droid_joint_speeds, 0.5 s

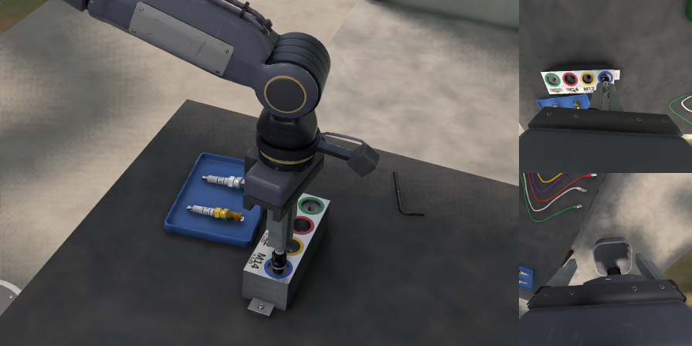R joints -34 39 13 68 -22 89 49, 442 57 279, 0 0 -100, 0 -100 0, 110. L joints 13 41 -55 66 23 70 165, 427 591 108, 0 0 -100, 71 -71 0, 9. Torso joints 458. Camera 1050 360 751, -73 24 -64, 28 96 3

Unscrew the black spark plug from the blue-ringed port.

[0.00, 0.00, 0.00, 0.00, 0.00, 0.00, 0.00, 0.00, 0.02, -0.01, 0.05, 0.01, -0.03, -0.02, -0.19, 0.78, 0.000]
